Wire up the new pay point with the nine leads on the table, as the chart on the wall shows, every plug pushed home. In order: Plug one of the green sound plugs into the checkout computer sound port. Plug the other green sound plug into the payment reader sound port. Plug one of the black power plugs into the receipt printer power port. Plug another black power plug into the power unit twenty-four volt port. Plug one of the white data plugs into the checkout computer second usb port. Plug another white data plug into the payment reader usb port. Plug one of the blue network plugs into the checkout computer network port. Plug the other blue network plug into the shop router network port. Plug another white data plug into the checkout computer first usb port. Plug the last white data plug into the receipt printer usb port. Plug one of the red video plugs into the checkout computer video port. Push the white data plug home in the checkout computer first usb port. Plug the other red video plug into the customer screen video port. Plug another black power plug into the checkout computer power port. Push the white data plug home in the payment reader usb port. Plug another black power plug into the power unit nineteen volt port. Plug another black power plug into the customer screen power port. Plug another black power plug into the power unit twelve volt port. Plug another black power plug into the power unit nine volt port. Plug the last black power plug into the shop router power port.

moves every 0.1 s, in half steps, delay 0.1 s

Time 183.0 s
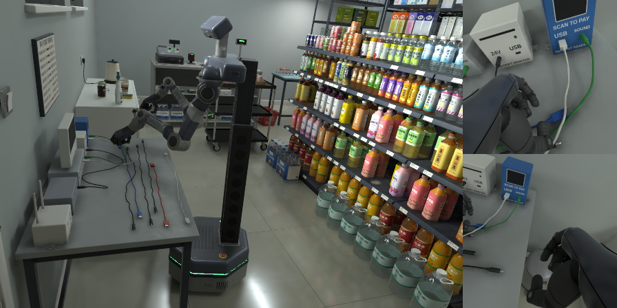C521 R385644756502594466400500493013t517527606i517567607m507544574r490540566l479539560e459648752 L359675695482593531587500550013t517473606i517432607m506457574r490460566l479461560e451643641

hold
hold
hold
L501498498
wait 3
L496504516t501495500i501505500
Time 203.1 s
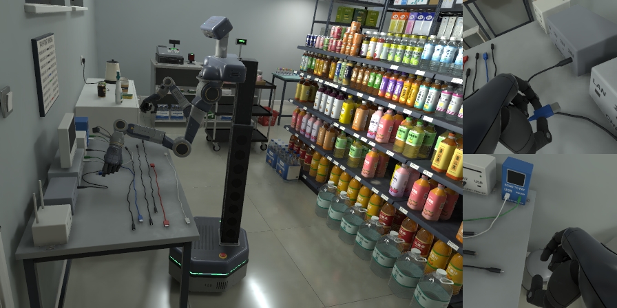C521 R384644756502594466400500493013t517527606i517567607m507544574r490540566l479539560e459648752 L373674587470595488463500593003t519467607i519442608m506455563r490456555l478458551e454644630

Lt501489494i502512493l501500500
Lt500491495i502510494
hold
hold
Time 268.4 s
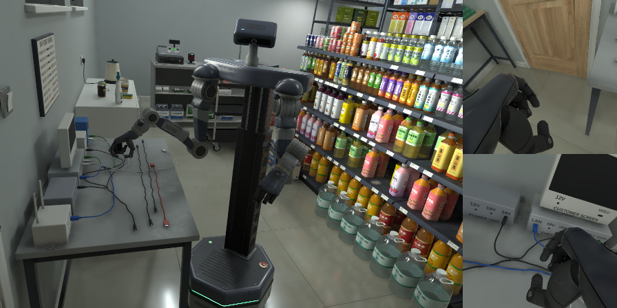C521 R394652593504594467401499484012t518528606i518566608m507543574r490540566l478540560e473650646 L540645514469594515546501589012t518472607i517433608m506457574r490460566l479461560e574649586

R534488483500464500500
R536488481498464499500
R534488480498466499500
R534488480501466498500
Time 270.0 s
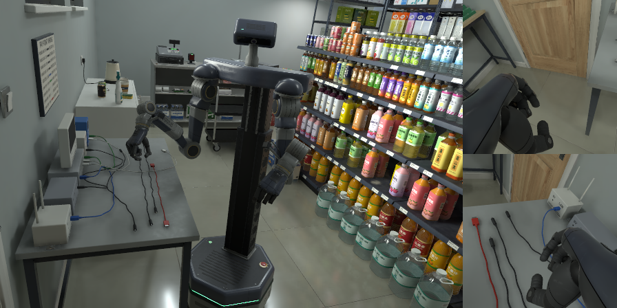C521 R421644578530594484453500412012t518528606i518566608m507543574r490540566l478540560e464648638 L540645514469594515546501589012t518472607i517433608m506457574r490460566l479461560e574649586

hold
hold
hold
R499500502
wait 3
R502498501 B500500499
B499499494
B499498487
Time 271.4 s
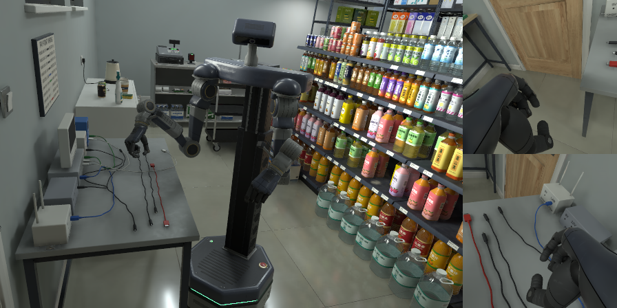C521 R416644588529594482447500415012t518528606i518566608m507543574r490540566l478540560e463648646 L530645516471594517552501585012t518472607i517433608m506457574r490460566l479461560e568649585

B494493455
B494492449
B493492443
B493491438
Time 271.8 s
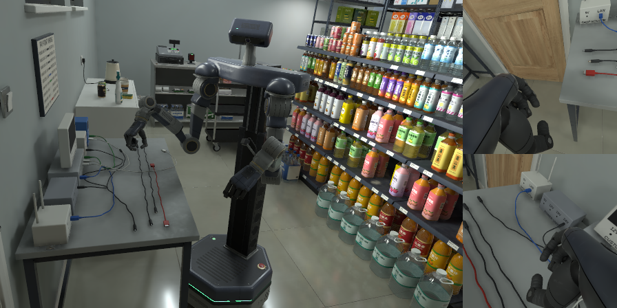C521 R407644609526594478435500424012t518528606i518566608m507543574r490540566l478540560e463648661 L510645521473594521564501577012t518472607i517433608m506457574r490460566l479461560e557649584

B492490433
B491490430
B491489426
B491489423
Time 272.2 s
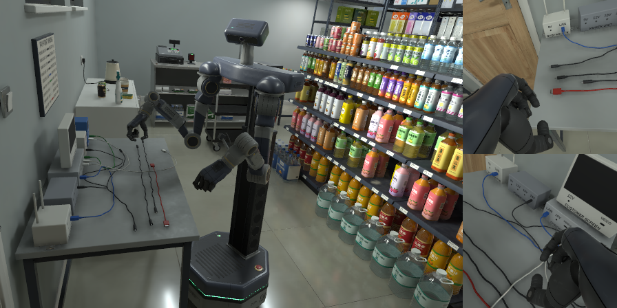C521 R401644641521594473421500439012t518528606i518566608m507543574r490540566l478540560e466648680 L484645534479594526578500562012t518472607i517433608m506457574r490460566l479461560e542649585

B490489421
B490488419
B490488417
B490488416
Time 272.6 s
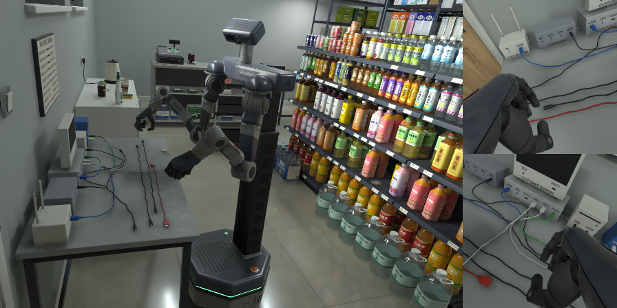C521 R402644680514594469408500460012t518528606i518566608m507543574r490540566l478540560e475648702 L456645555486594531591500541012t518472607i517433608m506457574r490460566l479461560e525649591

B489488416
B489488417
B490488418
B491488420
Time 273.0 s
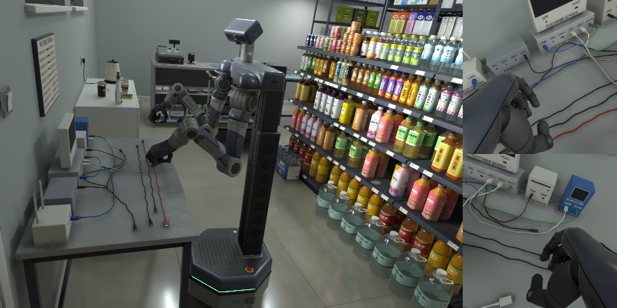C521 R413644718505594466401500485012t518528606i518566608m507543574r490540566l478540560e489648721 L434645584494594533599500517012t518472607i517433608m506457574r490460566l479461560e510649601

B491489422
B490489425
B491489428
B492490432
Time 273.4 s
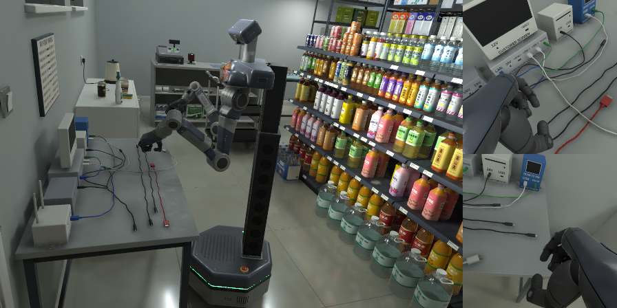C521 R432644750497594466400500508012t518528606i518566608m507543574r490540566l478540560e506648735 L420645615502594534600500493012t518472607i517433608m506457574r490460566l479461560e498649614

B492491436
L501500498 B493491440
B494492446
B494493452
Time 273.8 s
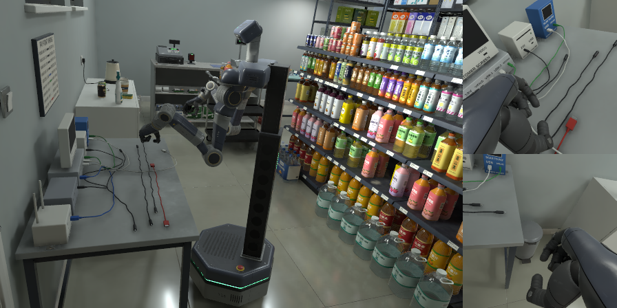C521 R452644772491594467404500527012t518528606i518566608m507543574r490540566l478540560e522648743 L415645642508594533597501474012t518472607i517433608m506457574r490460566l479461560e492649625

B495494458
B496494464
B496495470
B497497477
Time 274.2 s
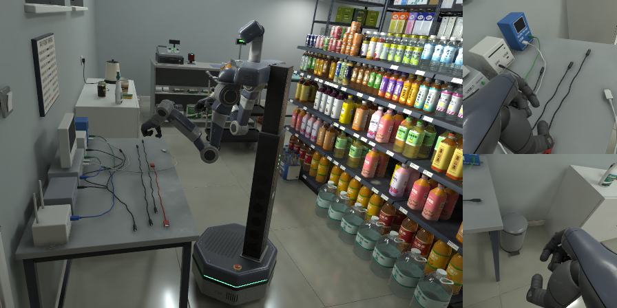C521 R468644784487594468408500539012t518528606i518566608m507543574r490540566l478540560e532648747 L415645660512594532593501462012t518472607i517433608m506457574r490460566l479461560e489649633

B498498484
B499498491
hold
hold
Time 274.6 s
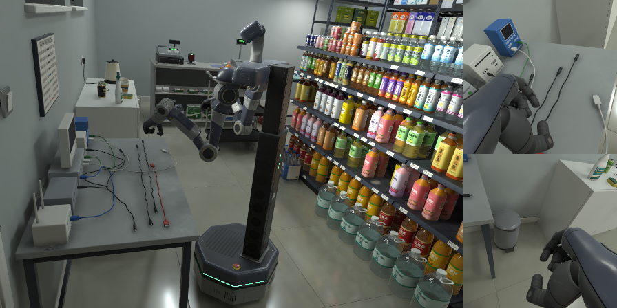C521 R473644788485594469410500543012t518528606i518566608m507543574r490540566l478540560e535648748 L415645666514594531591501458012t518472607i517433608m506457574r490460566l479461560e488649635

hold
hold
hold
L508512513500484500500t500502500i500498500
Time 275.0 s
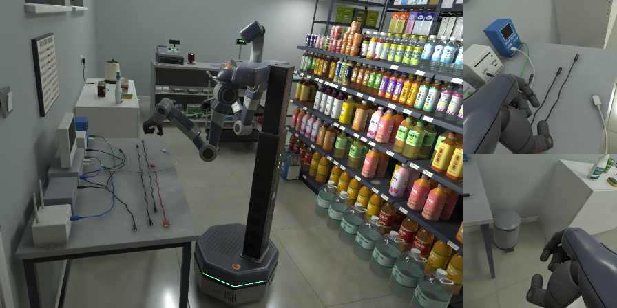C521 R473644788486594469410500543012t518528606i518566608m507543574r490540566l478540560e535648748 L415645666514594531591501458012t518472607i517433608m506457574r490460566l479461560e488649635

L513524527500468500500
L515528533502464501500i500499499
L515528533502464501500
L515530533500464500500
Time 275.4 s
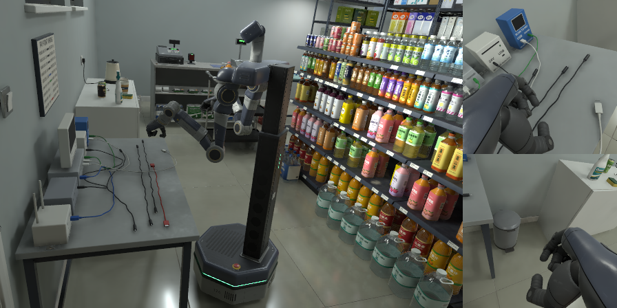C521 R473644788485594469410500543012t518528606i518566608m507543574r490540566l478540560e535648748 L417651672505594534598501483015t518474607i517432608m506457574r490460566l479461560e501650639

L514530532500462500500
L514530532502462501500
L514530532502464501500
L514530532500464500500
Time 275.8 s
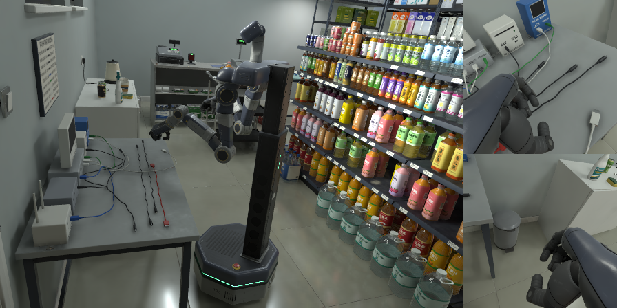C521 R473644788486594469410500543012t518528606i518566608m507543574r490540566l478540560e535648748 L420658680496594535599501511015t518474607i517432607m506457574r490460566l479461560e511650639

L514530532500462500500
L514530532500462500500
L514530532500464500500
L514530532502464501500
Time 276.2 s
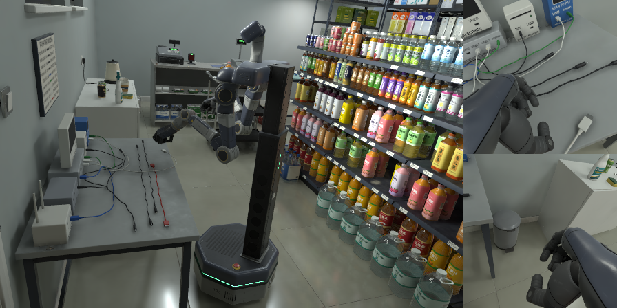C521 R473644788485594469410500543012t518528606i518566608m507543574r490540566l478540560e535648748 L422665687486594532593501538015t518474607i517432607m506457574r490460566l479461560e512650637

L514530532503462500500
L512530531501462498500
L512530531500462500500
L513530534500462500500
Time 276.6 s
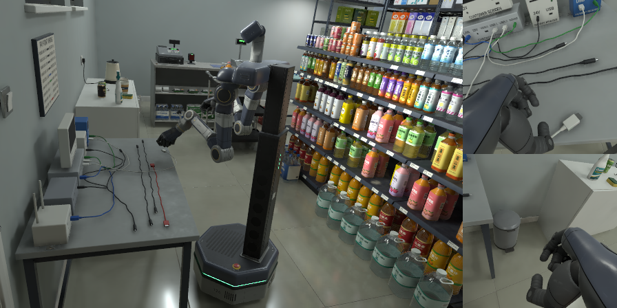C521 R473644788485594469410500543012t518528606i518566608m507543574r490540566l478540560e535648748 L425672694477593528578500562015t518474607i517432607m506457574r490460566l479461560e503650637

L512526531501466498500
L507514517501480498500
L504504505500492500500
hold
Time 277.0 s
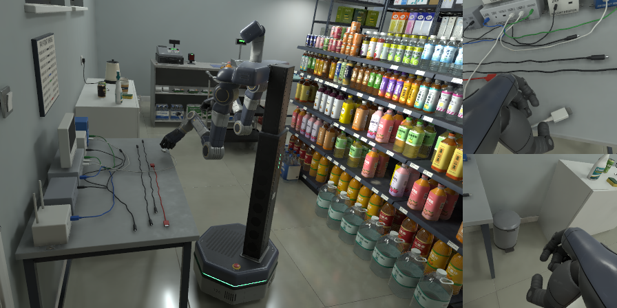C521 R473644788486594469410500543012t518528606i518566608m507543574r490540566l478540560e535648747 L426675698473593523567500575015t518474607i517432607m506457574r490460566l479461560e494650640

hold
hold
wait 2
L500500497
hold
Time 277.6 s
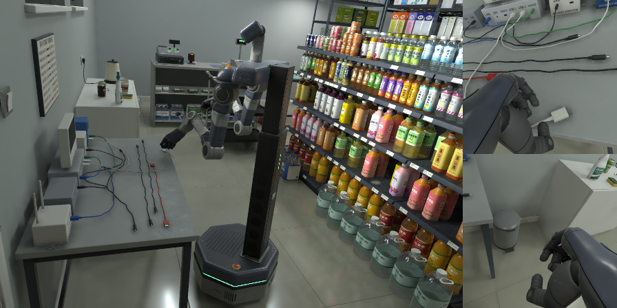C521 R473644788485594469410500543012t518528606i518566608m507543574r490540566l478540560e535648747 L426675698473593523567500575015t518474607i517432607m506457574r490460566l479461560e494650640

hold
hold
L487516511502502501500
L476534520503504500500
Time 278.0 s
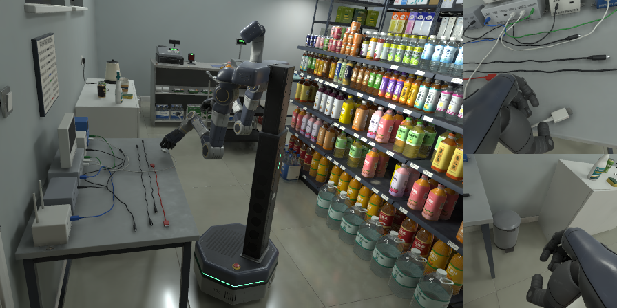C521 R473644788485594469410500543012t518528606i518566608m507543574r490540566l478540560e535648748 L425677699473593524567500574015t518474607i517432607m506457574r490460566l479461560e493650641

L478540516
L490538507
L496528502
L501520498
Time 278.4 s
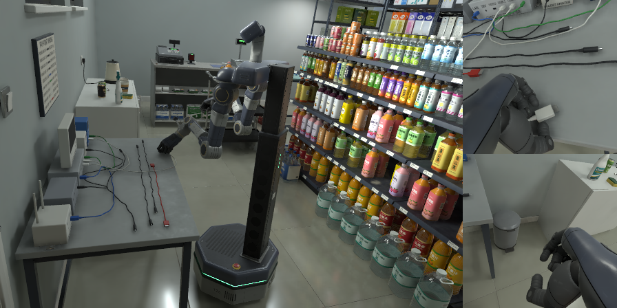C521 R473644788485594469410500543012t518528606i518566608m507543574r490540566l478540560e535648748 L421685702474593525568499573014t518474606i517432607m506457574r490460566l479461560e491649641

L504516498t499500500
L502514497498500499500t499495501i500504501
L501514498t499496501
hold
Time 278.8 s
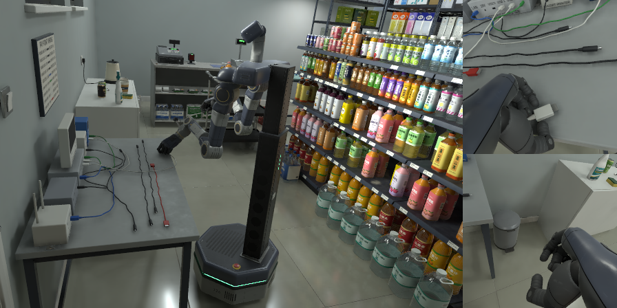C521 R473644788485594469410500543012t518528606i518566608m507543574r490540566l478540560e535648747 L421685702473593525568500573011t518472606i517434607m506457574r490460566l479461560e491649641

Li500504501
Lt499498501i500504501
Lt499498501
Lt499497501i500504501
Lt499497501i500504501
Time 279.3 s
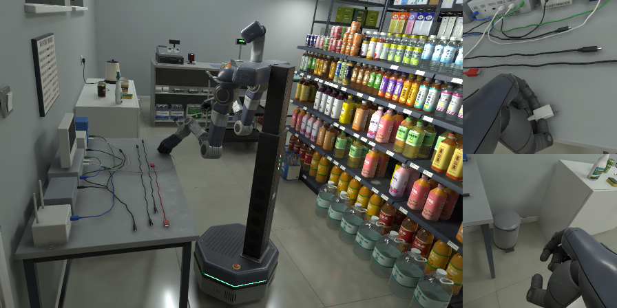C521 R473644788485594469410500543012t518528606i518566608m507543574r490540566l478540560e535648748 L421685702473593525568500573005t518469606i518439607m506457574r490460566l479461560e491649641

Lt499497501i500504501
Lt499498499i500502499
Lt500490495i502509495m500500498r500500498l500500498
Lt501483491i503515491m500500497r500500497
L505508496t501482491i503517491m500500497l501500497
L504496498t501482491i503518490m500500497r500500497
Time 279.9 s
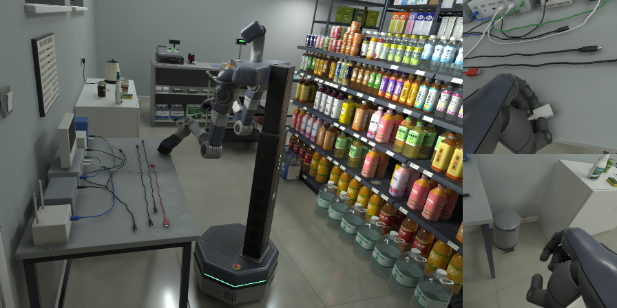C521 R473644788485594469410500543012t518528606i518566608m507543574r490540566l478540560e535648748 L421685702473593525568500573004t519467605i520439606m506457572r490460564l478461558e491650641

L502474497m500500497r500500497l501499498
L501442498t501482490m500500497l500500498
L501422498t501485492i503514491m500500497r500500497l500500498
L504418498t500489494i502511494m500500497l500500498e466492510
